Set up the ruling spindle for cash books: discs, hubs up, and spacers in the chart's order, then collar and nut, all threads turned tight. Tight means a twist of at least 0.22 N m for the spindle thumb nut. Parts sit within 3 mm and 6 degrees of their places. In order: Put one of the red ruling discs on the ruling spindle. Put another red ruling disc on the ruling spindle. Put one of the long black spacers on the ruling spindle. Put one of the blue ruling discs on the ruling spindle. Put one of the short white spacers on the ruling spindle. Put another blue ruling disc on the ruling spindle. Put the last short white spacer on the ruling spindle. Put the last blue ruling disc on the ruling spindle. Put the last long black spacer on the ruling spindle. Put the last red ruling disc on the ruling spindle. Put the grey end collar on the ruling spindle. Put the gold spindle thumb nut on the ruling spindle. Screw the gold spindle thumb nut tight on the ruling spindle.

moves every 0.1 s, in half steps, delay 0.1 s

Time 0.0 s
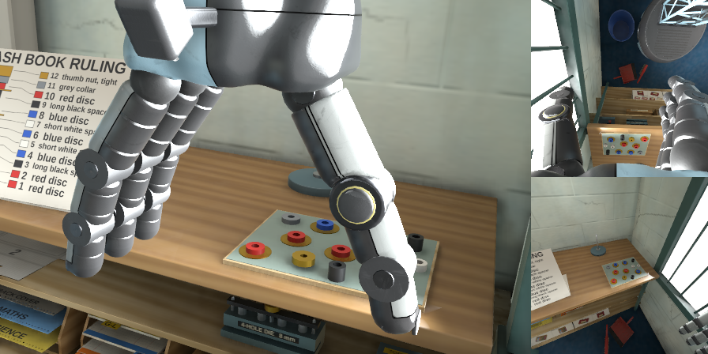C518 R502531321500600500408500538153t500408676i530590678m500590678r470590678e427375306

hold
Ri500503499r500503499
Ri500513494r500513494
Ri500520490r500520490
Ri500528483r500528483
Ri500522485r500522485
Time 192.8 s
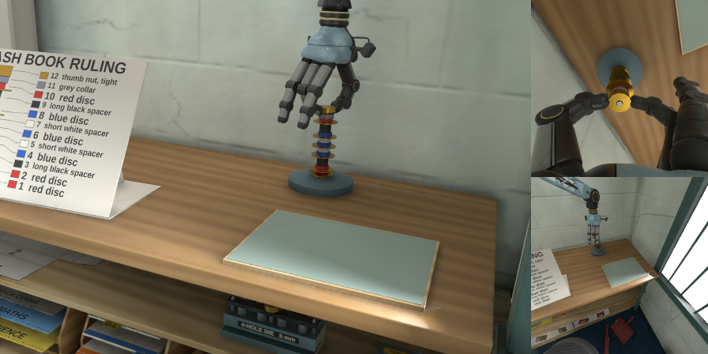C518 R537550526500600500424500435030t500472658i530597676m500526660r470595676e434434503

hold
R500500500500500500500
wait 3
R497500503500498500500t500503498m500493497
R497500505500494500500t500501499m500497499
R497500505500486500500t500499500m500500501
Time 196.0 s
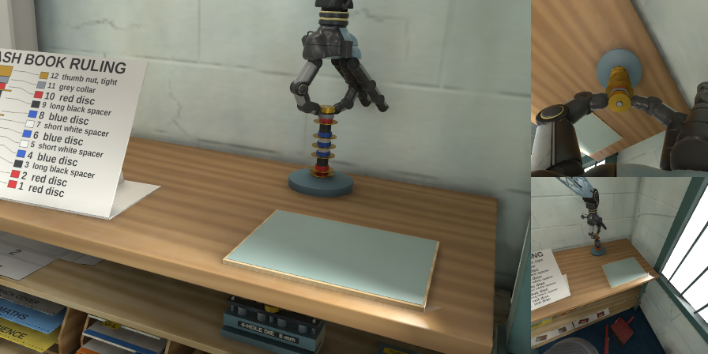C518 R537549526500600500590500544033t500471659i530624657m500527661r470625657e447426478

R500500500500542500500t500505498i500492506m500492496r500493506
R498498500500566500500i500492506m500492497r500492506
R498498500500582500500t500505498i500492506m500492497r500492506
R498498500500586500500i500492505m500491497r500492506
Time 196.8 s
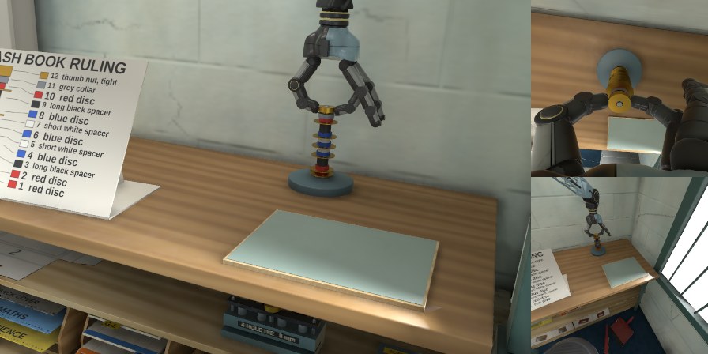C518 R537550526500600500591500459031t500472657i530606670m500526660r470607670e443427487

R498498502500588500500i500491504
R498498502500578500500r500494503
R498498502500550498500i500496502r500494503
R498498502500522498500
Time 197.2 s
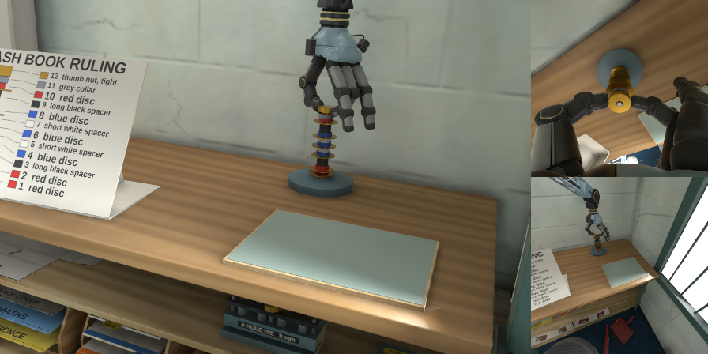C518 R537550526499600500552500414031t500472657i530596675m500526660r470599674e440428492

hold
hold
hold
Rm500490496
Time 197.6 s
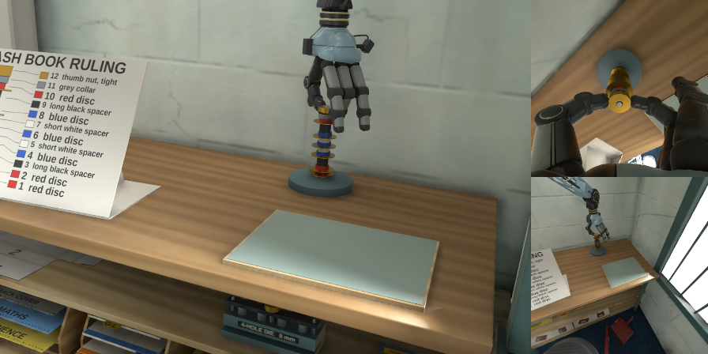C518 R537550526500600500543500410031t500472657i530595676m500526660r470595676e439428493

Rt500508496i500503499m500484492r500503498
Rt500512495i500502499m500478489r500502499
R498498502500502500500i500500499r500501499
R498498502500508500500t500513495i500499500m500477489r500499500
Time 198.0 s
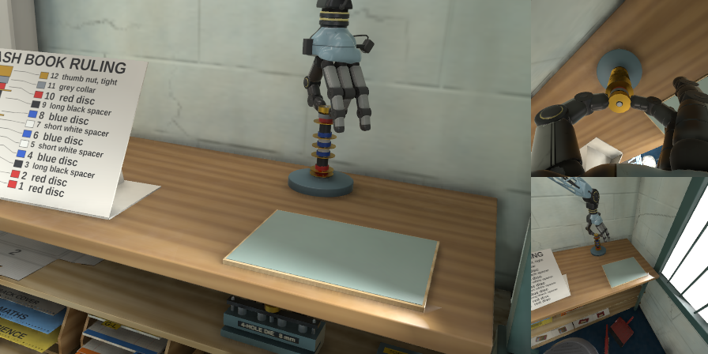C518 R537550526500600500543500410030t500472657i530597676m500525660r470597675e439428493

R498498502500520500500i500499500r500498501
R496498501502534500500i500499501
R496498501502540500500
R498498502500542500500
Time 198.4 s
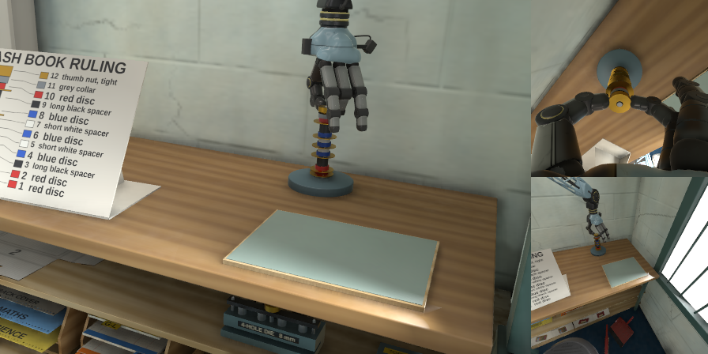C518 R537550526500600500531500405030t500473657i530596676m500525660r470595676e439429494

R497498503500542500500
R495498503500542500500
R495498503500542500500
R495498503500542500500
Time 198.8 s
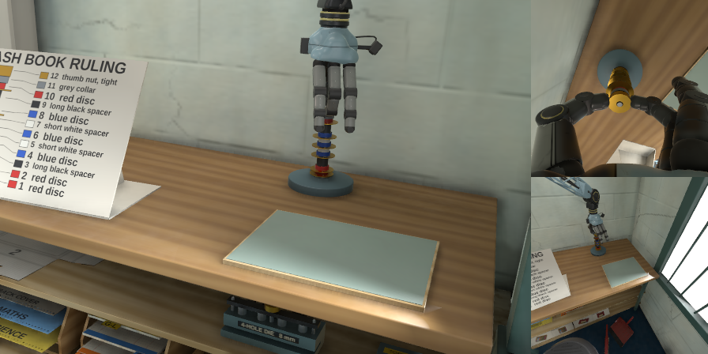C518 R538550526500600500502500400030t500473658i530595676m500525660r470595676e438430496

R497498503500542500500
R497498503500544500500
R497500503500544500500
R497498503500542500500
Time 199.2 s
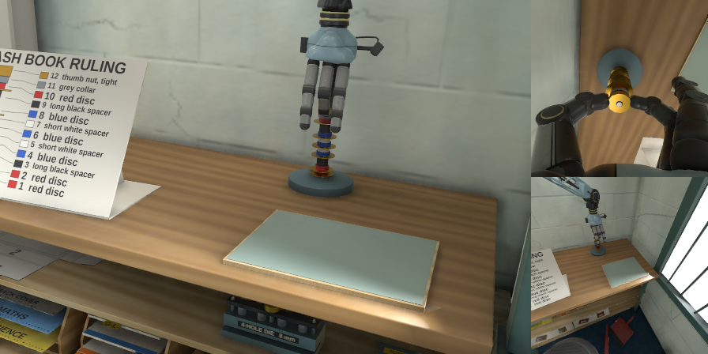C518 R537550526500600500473500404029t500473658i530595676m500525660r470595676e436431499

R500500502500542500500
R502500502500542500500
R499500504500542500500
R500500502500542500500
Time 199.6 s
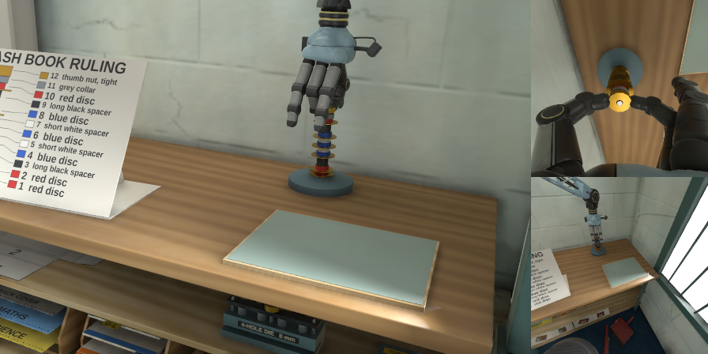C518 R537550526500600500446500416029t500473658i530595676m500525660r470595676e435432501

R500500502500536500500
R500500502500526500500
R500500502500518500500
R500500500500492500500
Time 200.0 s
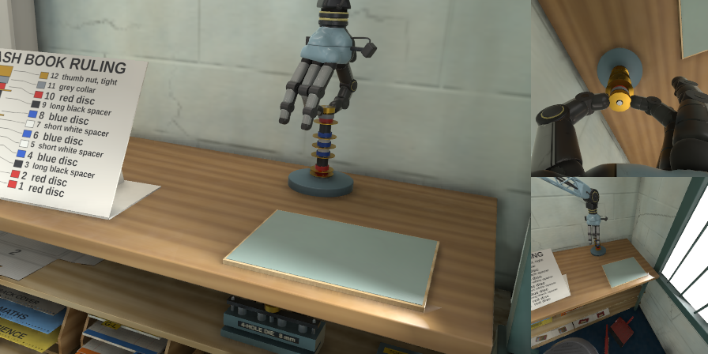C518 R537550526500600500428500431029t500473658i530595676m500525660r470595676e434433503

hold
hold
R500500500500502500500
hold
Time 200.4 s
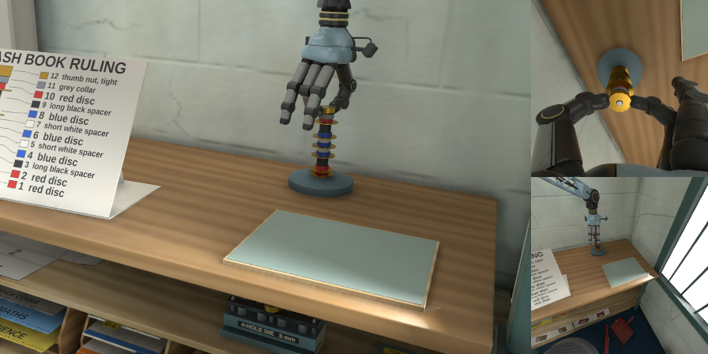C518 R537550526500600500431500428029t500473658i530595676m500525660r470595676e434433503

R500500500500504500500
R500500500500508500500
R500500500500512500500
R500500500500514500500
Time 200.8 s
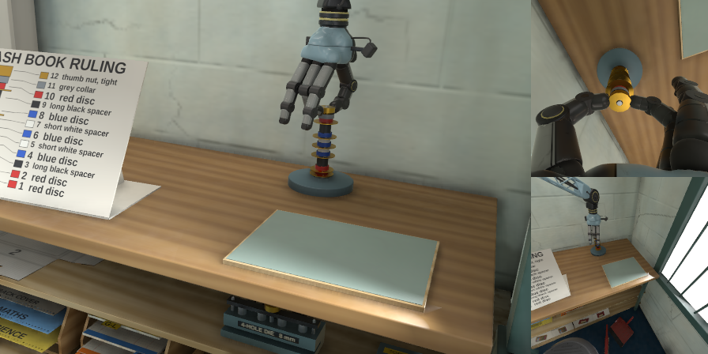C518 R537550526500600500428500431029t500473658i530595676m500525660r470595676e434434503

R500500500500512500500
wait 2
Rt500509496m500482492
Rt500503499m500493498
Rt500499500m500499500
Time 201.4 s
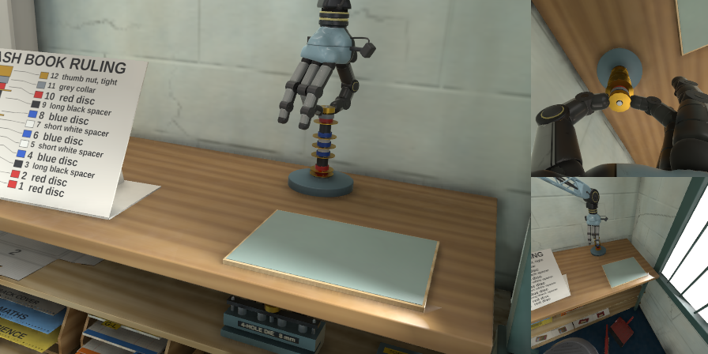C518 R537550526500600500425500434029t500473658i530595676m500525660r470595676e434434503

Rm500501500
hold
Rt500499500
Rt500497500m500502500
Rt500492501i500510495m500506499r500510495
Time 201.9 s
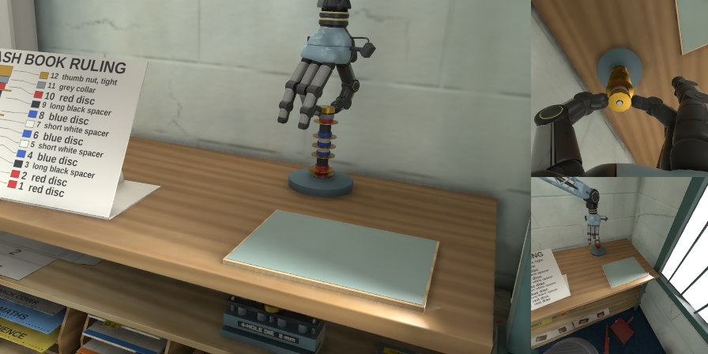C518 R537550526500600500424500435034t500471658i530595676m500527660r470595676e434434503

Rt500491501i500517491m500508499r500517491
Rt500495500i500519489m500505500r500520488
Rt500499499i500515489m500502500r500516489
Ri500511491r500513490
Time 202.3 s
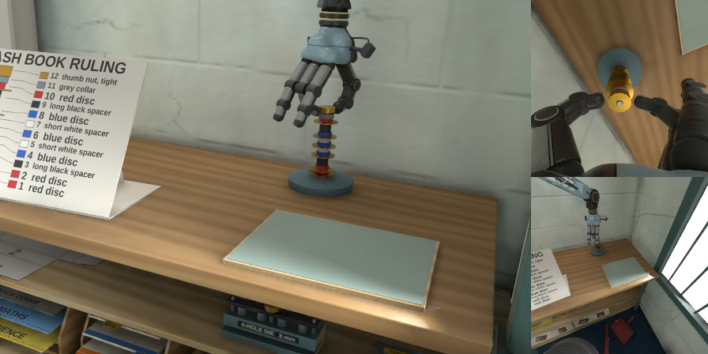C518 R537550526500600500424500435048t500464659i530610669m500534660r470610668e434434503

Ri500510492m500499500r500509493
Rr500506495
Ri500504497
hold
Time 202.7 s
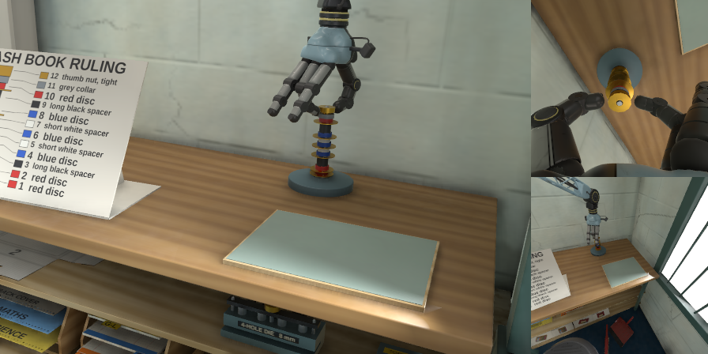C518 R537550526500600500424500435047t500464658i530624658m500534660r470623658e434434503

R500496500r500501499
R498482500
R498466500
R495440497
R489422494
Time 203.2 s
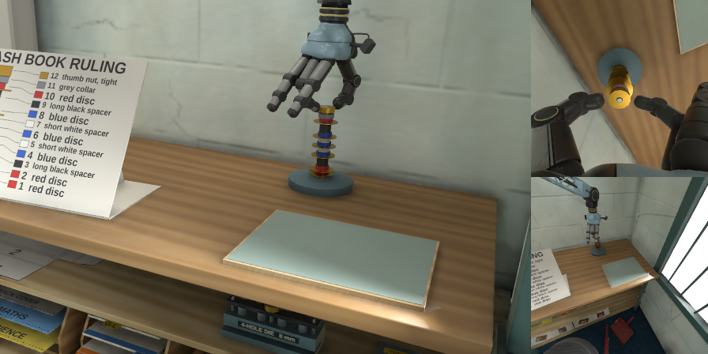C518 R537547526500600500424500435046t500464658i530625657m500533660r470625657e433432503

R478410487
R465410480
R454420476
R449436473
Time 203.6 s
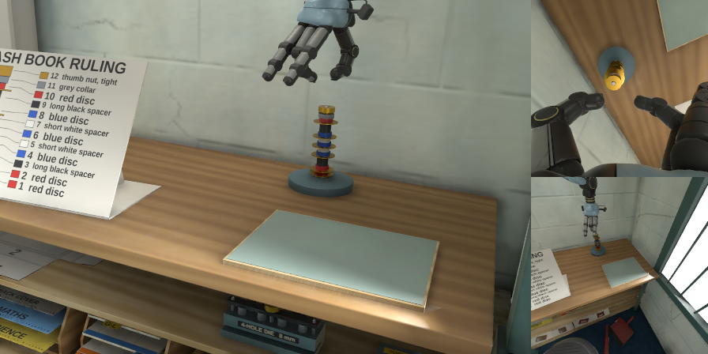C518 R533530524500600500424500435046t500464658i530625657m500533660r470625657e427420501

R458456477
R471474483
R486490491
hold
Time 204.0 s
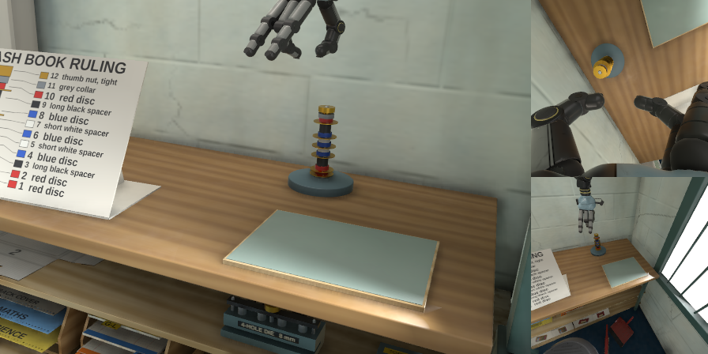C518 R525520519501600500424501435046t500464658i530625657m500533660r470625657e419409498

hold
hold
hold
hold
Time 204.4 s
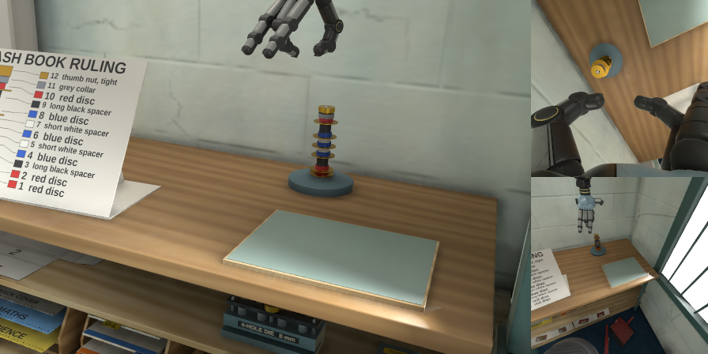C518 R524520519500600500424500435046t500464658i530625657m500533660r470625657e418409498

hold
hold
hold
hold
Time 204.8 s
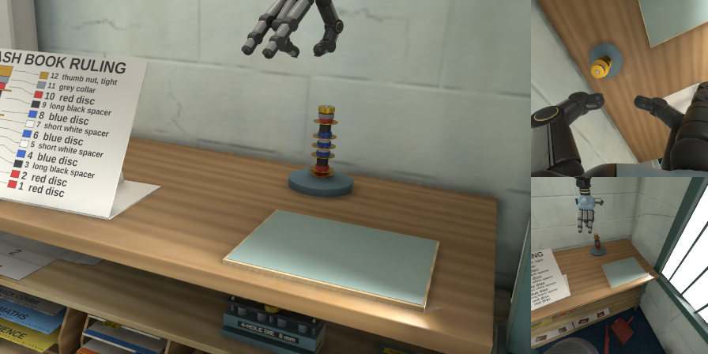C518 R524520519500600500424500435046t500464658i530625657m500533660r470625657e418409498

hold
hold
hold
hold
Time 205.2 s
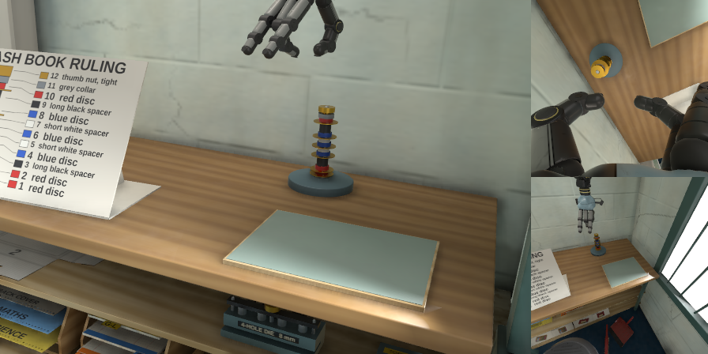C518 R524520519500600500424500435046t500464658i530625657m500533660r470625657e418409498

done
